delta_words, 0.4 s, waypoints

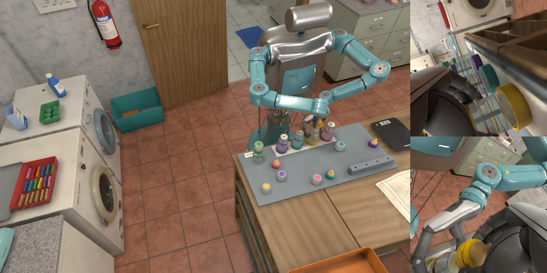R 493 1026 909, 0 100 0, 71 0 71, 39, tips 15 19 125, 21 73 126, 4 73 125. L 493 1128 910, 7 47 -88, 100 0 7, 44, tips 15 -17 124, 22 -77 125, 4 -75 125. Base. Camera 2063, -7 76 64, 100 9 0

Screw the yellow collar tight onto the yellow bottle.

R down 4 tipaway 0 close 15t501522496i499486497m501493498 L right 0 tipaway 0 close 15t502478495i499515497m500508498 B500500500
